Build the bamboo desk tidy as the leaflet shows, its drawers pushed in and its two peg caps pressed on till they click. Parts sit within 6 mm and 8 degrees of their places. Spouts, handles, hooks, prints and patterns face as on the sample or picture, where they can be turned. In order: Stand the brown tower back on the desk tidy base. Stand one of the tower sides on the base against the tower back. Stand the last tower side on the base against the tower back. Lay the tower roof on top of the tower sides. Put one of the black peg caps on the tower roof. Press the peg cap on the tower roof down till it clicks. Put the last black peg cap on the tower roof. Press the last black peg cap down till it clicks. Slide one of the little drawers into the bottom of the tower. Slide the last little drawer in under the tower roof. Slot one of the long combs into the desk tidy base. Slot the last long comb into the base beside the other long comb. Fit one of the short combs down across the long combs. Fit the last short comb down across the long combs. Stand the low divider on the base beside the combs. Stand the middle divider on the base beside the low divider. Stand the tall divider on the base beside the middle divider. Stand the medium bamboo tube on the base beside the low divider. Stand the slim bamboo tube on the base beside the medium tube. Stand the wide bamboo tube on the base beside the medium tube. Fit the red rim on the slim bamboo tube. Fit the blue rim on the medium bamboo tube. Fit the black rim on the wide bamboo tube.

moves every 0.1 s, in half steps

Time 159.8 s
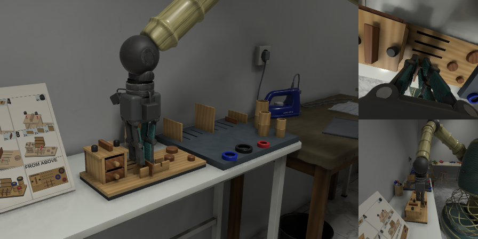C517 R479578444501600499577500563013e564451493

R502480500
R502488498502500500500
hold
hold
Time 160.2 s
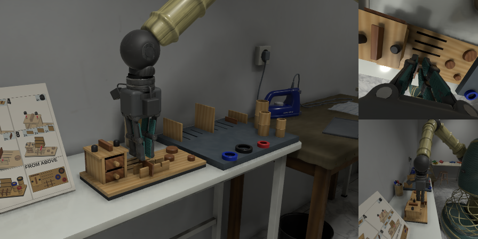C517 R480576444500600500577500563013e565449491

hold
R500500500500500502487
hold
R500500500500500500500
hold
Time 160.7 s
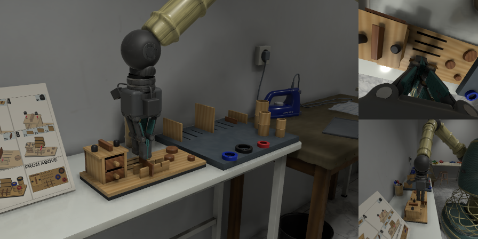C517 R480576444500600500577500563000e565448491

hold
R500502500
R500504500
R500508500
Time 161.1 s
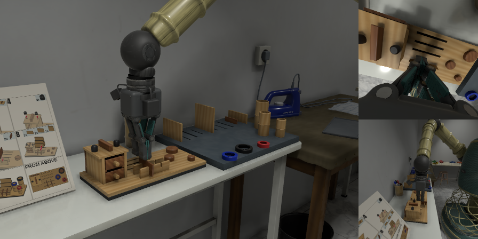C517 R480577444500600500577500563000e565449491

R500512500
R500516500
R500516500
R500516500e494512503
